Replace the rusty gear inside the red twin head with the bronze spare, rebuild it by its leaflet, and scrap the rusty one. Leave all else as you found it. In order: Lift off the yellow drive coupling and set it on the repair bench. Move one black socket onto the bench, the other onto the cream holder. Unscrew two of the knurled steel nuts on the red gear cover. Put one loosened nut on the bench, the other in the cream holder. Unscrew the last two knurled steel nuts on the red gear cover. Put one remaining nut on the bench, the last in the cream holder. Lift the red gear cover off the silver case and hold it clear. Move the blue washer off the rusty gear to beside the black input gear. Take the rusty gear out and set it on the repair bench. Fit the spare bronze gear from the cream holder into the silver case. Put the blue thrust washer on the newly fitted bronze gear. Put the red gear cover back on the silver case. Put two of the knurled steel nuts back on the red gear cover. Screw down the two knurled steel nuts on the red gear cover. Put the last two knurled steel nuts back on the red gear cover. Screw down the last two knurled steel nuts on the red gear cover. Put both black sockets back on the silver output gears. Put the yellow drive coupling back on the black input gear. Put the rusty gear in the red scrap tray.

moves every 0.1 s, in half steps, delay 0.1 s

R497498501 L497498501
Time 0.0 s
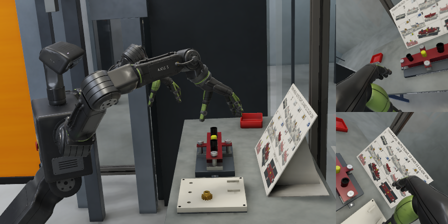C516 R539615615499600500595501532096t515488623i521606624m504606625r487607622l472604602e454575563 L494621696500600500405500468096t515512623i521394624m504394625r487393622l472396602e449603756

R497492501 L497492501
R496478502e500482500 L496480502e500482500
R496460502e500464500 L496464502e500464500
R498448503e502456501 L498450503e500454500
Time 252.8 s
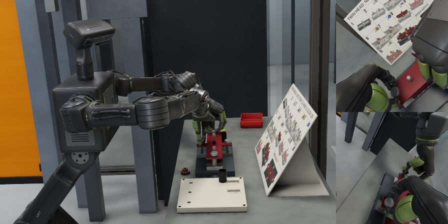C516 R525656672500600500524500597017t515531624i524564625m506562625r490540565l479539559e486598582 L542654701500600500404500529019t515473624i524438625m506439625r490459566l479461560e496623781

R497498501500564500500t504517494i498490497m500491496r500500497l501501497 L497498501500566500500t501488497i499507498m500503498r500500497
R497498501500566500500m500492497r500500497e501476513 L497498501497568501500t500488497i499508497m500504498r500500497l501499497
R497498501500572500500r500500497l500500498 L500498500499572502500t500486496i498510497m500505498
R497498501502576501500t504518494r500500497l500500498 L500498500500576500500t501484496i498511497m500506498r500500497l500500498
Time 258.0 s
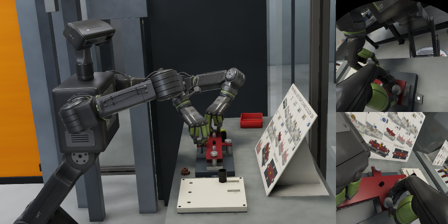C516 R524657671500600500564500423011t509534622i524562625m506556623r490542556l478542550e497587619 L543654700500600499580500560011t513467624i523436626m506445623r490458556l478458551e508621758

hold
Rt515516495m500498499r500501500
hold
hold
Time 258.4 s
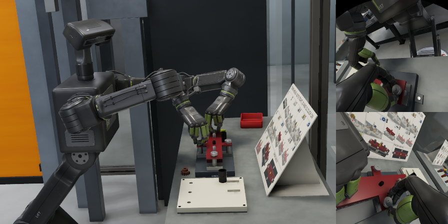C516 R524657671500600500564500423010t511534623i523563625m506555622r490543556l478542550e497587618 L543654699500600498580501560011t513467624i523436626m506445623r489458556l478458551e508621758

Rt508509498i499494499m500499500 Lt502490497i499509497
Rt500501500i500499500m500501500 Lt500499500i500501500
Rt500498500i500502500m500503500r500499500 Lt500502500i500498500m500498500
Rt501496500i500504500m500505501 Lt500504500i500496500m500496500
Rt503492500i500509500m500511501r500499502l500499501 Lt501509500i500492500m500487501r500501502l500501501
Rt505491501m500514502r500497503l500499503 Lt501509500i500492499m500484501r500501504l500502504
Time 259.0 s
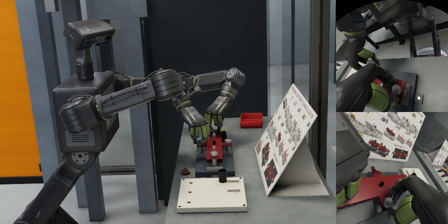C516 R524657671500600500564500423016t509531623i523565625m506558622r490542556l478542550e497587618 L543654700500600498580501560016t513469624i523433626m506443623r489458556l478458551e508621758

Rt506492501i500507500r500498506l501498506 Lt501506500i500497499m500485501l501503504
Rt503497501i500505500m500505502r500499504l501499504 Lt501502500i500501499m500494501r500501506l501501505
R498498499500490500500r500500503 L496498499503490499500i500503500m500500501
R502496501500472500500r500500502l500500502 L495498504503472499500m500503501r500501505l500500503
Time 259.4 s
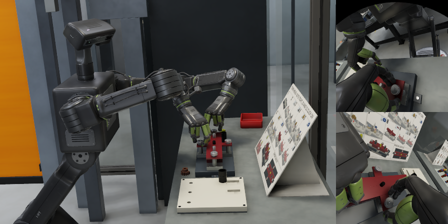C516 R524656671500600500564500423036t515522624i523574625m506571625r490540561l478540555e497587619 L543655700500600499580501560035t514477624i523427625m506426624r490459561l478461555e508621758

R502496501500454500500i501500500r500500502 L496498507503452499500r500500502
R500496500500436500500i500497500r500500502 L495496504500434500500m500501500r500500502l500500502
R498494499499426497500i500496500r500500502l500500502e483490439 L496494499498424499500e467508565
R498494496501424498500r500500502 L497496498500420500500l501500501
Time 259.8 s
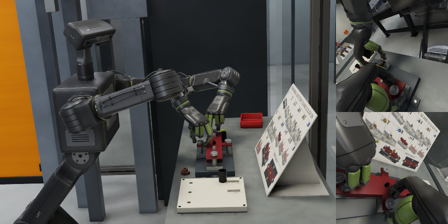C516 R525656672499600500586500448036t515522624i524575625m506571626r490540564l478540557e496586612 L542654702500600500555500583033t514477624i523429625m506429625r490460565l478461558e504623767

R498494496500430500500i500498500r500500502 L498496499500428500500
R498496496500440500500l501499501e481504445 L498496499498440499500
R498490499501458498500 L498492499498454499500
R498476499501480498500 L497484498500470500500
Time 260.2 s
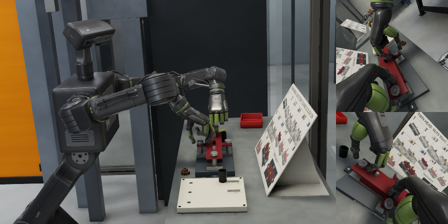C516 R525656672500600500600500498034t515522624i524571625m506571626r490540566l478540559e492586598 L542654702500600500504500600033t514477624i523429625m506429625r490460566l479461559e498624779

R500462493500494500500 L497472498501476498500
R503452481500496500500 L498462499501472498500
R508456462500494500500t500499500i500501500m501501500 L501460503500468500500t501501500i500499500m500499500e493476514
R513476437502494501500 L503466509500468500500e493474514
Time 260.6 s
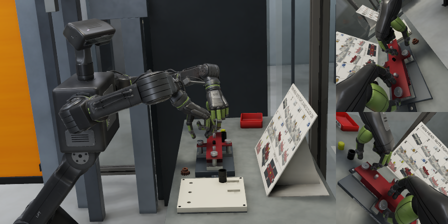C516 R526648670500600500600500509034t515522624i524571625m506571626r490540566l479539560e488583593 L542649702500600500481500598033t514477624i523429625m506429625r490460566l479461559e496621782

R518492418502494501500 L507480522501468498500
R519498412500494500500e453514429 L512490532501466498500
R520498415498492499500e452510435 L519494541500462500500
R519498417500492500500 L518498545500462500500
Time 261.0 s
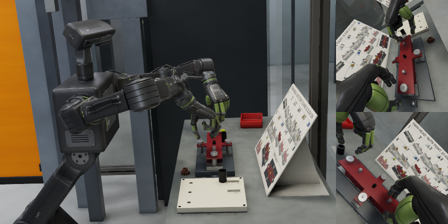C516 R530646654500600500599500514036t515521624i524572625m507572626r490540566l479539560e479584579 L544644706501600501457500590035t515478624i523428625m506428625r490460566l479461559e493617787

R520498415500494500500 L518498545501462498500
R521498413500494500500 L518498545501462498500
R520498415500494500500 L518498543500464500500
R519498417498494499500 L518500543500464500500
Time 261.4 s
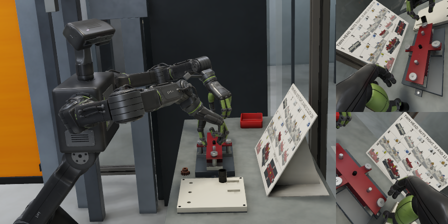C516 R534645635500600500598500519036t515521624i524572625m507572626r490540566l479539560e468589566 L549644716500600501433500574035t515478624i523428625m506428625r490460566l479461559e488616792

R518500421498494499500e462514470 L515510539503464499500
R516506432500494500500e469512478 L510526528503466499500
R510514452500496500500 L505538518501470498500
R505522474500498500500 L500540507500478500500
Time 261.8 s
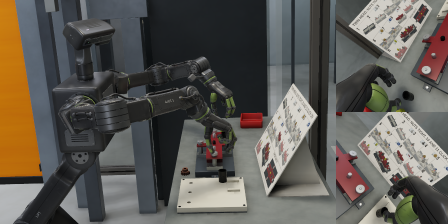C516 R539647617500600500597500524036t515521624i524572625m507572626r490540566l479539560e459594558 L553648725500600501414499550035t515478624i523428625m506428625r490460566l479461559e485617795

R501518491 L497528501500486500500
R498508499 L497512501
L497502501
hold
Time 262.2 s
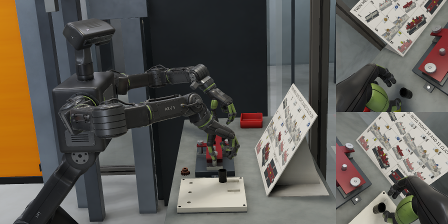C516 R540650615499600500597500525036t515521624i524572625m507572626r490540566l479539560e459595558 L553654725500600501409499542035t515478624i523428625m506428625r490460566l479461559e484619795

hold
R498512499 L498512499
R498528499498498499500 L499528497
R497542498 L498542496498500499500
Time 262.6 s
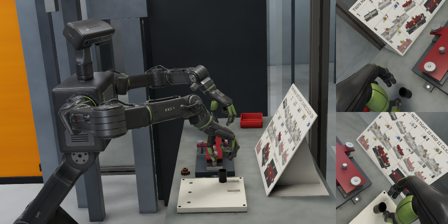C516 R539652615500600500597500525036t515521624i524572625m507572626r490540566l479539560e459596558 L553656725500600502410499543035t515478624i523428625m506428625r490460566l479461559e484619795

R497550498 L498548496
R497544498 L497542498
R497534498 L498534499498502499500
R497524498 L498524499
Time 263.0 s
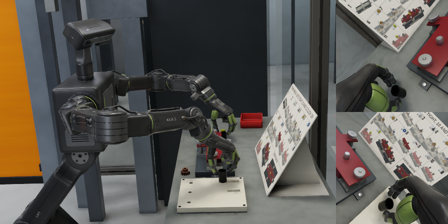C516 R539662614500600499597500526036t515521624i524572625m507572626r490540566l479539560e460600557 L553665724500600501410500543035t515478624i523428625m506428625r490460566l479461559e483623795

R498516499 L498516499
R497508501 L498508499
L497502501
hold
